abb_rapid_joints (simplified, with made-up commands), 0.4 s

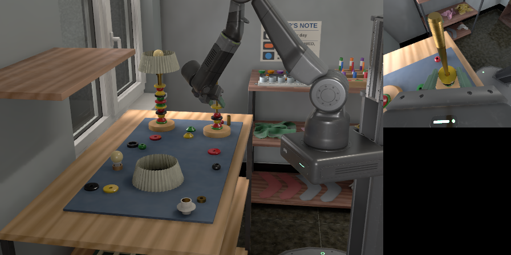R joints 33 48 100 -53 60 -37, 321 -403 136, -53 -48 -70, -68 73 1, 46. Torso joints 454. Base. Camera 838 1338 699, -22 -91 -34, -97 24 -2
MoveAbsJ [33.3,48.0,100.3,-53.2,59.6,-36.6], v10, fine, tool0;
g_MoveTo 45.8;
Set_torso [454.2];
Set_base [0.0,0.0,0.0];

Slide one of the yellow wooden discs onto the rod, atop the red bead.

MoveAbsJ [33.6,50.4,100.7,-54.7,57.4,-33.8], v60, fine, tool0;
g_MoveTo 58.8;
Set_base [-0.2,-0.1,0.0];
